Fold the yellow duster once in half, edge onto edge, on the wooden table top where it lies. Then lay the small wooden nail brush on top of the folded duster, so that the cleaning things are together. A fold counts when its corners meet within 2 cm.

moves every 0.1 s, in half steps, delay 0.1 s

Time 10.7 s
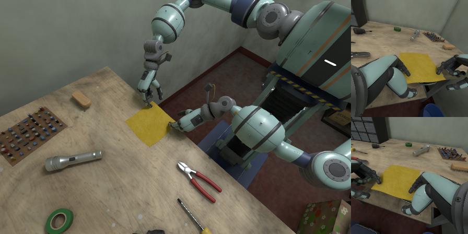C556 R491642364541588474430511429027t515518625i515575625m506544574r490540566e530568462 L512641341453573549563489577027t515482624i515424626m506457574r490459566e613599283

R504504509e492534488 Le501498502
Ri500500501e496538491
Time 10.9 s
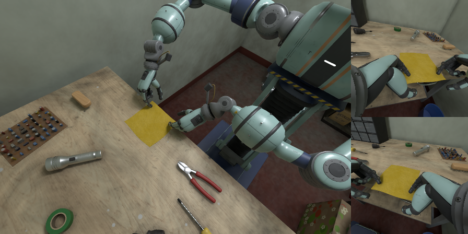C556 R491641364541588474430511429027t515518625i515575625m506544574r490540566e530568462 L512641341453574549563489577027t515482624i515425626m506457574r490459566e613600283

R505504511 Le503510505
hold
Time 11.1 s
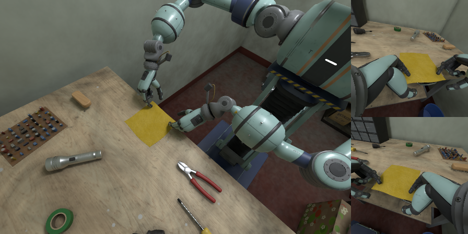C556 R491641364541588475431512429027t515518625i515575626m506544574r490540566e530567461 L512641341454574549563488577027t515482624i515425625m506457574r490459566e613599283

R505504514
R507504514i499501500e499552496 L502504503i499500500
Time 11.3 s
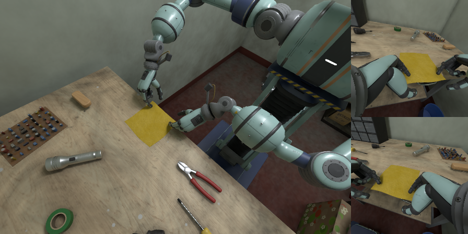C556 R491641364541588474430511429027t515518625i516575626m506544574r490540566e530567461 L513641341454573549563488577026t515482624i515425625m506457574r490459566e613601283

Re504562499
R539560532513498486500e525632507
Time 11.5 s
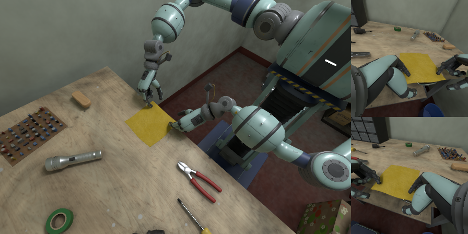C556 R491641364541588474431511429026t515518625i515574626m506544574r490540566e529566461 L512641341453573549563488577026t515482624i515425625m506457574r490459566e613601283

R509504516501500497500i499503500e532652507
Ri498505501e533640502
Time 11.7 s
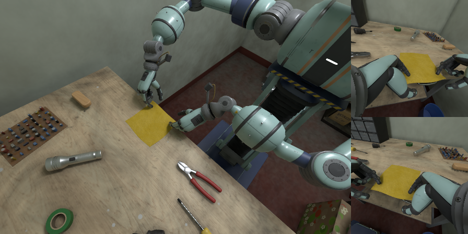C556 R491642363541588475431512429026t515518625i516573624m506544574r490540566e530571462 L513641341454573549563488577027t515482624i515424626m506457574r490459566e613600284

R504502512492502506500i498503500e529602497 L501502504493500505500
R511500509484500516500i500501500 L502500506481500515500e504520509
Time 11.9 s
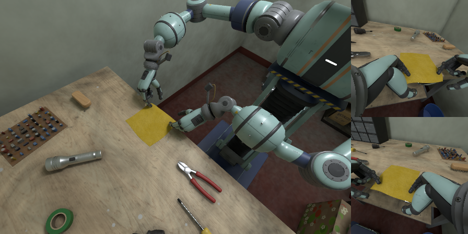C556 R490641364540588473431510429027t515518625i515576626m506544574r490540566e535585464 L513641341453574549563489577026t515482624i515425625m506457574r490459566e613601284

R511500509475500524500 L507500507473500521500e509534516
R510502508471500528500e540556509 L508502509468500524500e515548521
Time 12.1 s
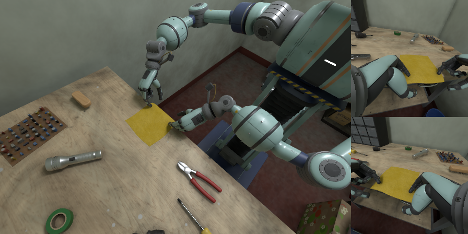C556 R491642365534588468430501429027t515518625i515576625m506544574r490540566e539592466 L512641341449574543563499577027t515482624i514425626m506457574r490459566e614602284

R509504506471500528500i500499500 L506504508468500527500i501500500e521556527
R507510507473500528500 L506510508469500526500e524558527
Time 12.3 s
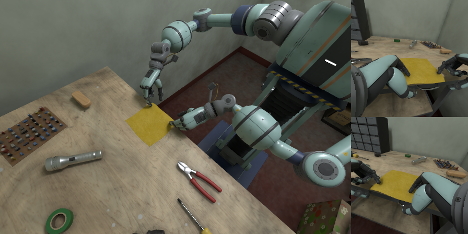C556 R491642365527588460430489429027t515518625i515577625m506544574r490540566e546599468 L513641341444574537563510577027t515482624i514424626m506457574r490459566e615607286

R505510504472500529500 L503510505469500526500e523550526
R504512502471500528500 L504510502469500526500e525548529
